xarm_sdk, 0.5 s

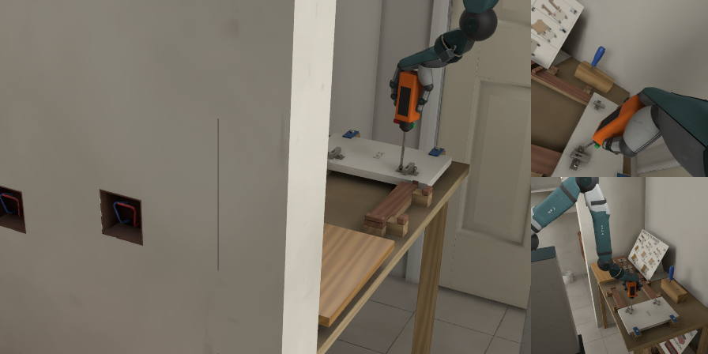R 20 -443 196, 7 -9 -99, -24 -97 7, 35, tips 16 18 124, 24 68 125, 7 68 125. Base. Camera 1769 135 825, -81 -43 -41, -48 88 2
arm.set_servo_cartesian([20.4, -443.0, 195.9, 175.9, -5.0, -13.3])
arm.set_gripper_position(313)
arm.move_thumb(15.6, 17.5, 124.3)
arm.move_index(23.6, 67.6, 125.4)
arm.move_middle(6.7, 68.2, 125.0)
base.move(0.0, 0.0, 0.0)

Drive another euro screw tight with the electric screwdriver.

arm.set_servo_cartesian([20.1, -441.6, 186.0, 176.0, -4.9, -13.4])
arm.set_gripper_position(181)
arm.move_thumb(19.2, 59.5, 109.3)
arm.move_index(21.2, 46.9, 118.2)
arm.move_middle(5.7, 48.3, 116.6)
